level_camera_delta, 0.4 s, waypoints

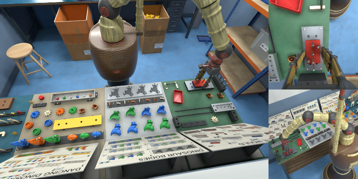R 500 753 588, -1 100 0, -14 0 99, 66. Base. Camera 800, 2 83 56, 100 -2 0

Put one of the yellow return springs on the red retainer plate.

R475444497500502500500 B500500500
